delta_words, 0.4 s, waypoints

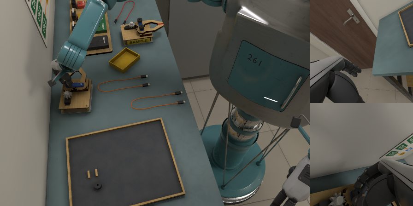R -322 731 620, 0 100 0, -68 0 74, 14, tips 12 32 124, 24 60 124, 5 60 124. L 317 664 195, 0 100 0, 62 0 79, 96, tips 15 12 123, 21 -106 124, 4 -106 125. Base. Camera 814, 0 81 58, 100 0 0

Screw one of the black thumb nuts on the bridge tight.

R up 1 away 2 ccw 10 open 5t500497500i500502500m500502500 L right 0 B500500500
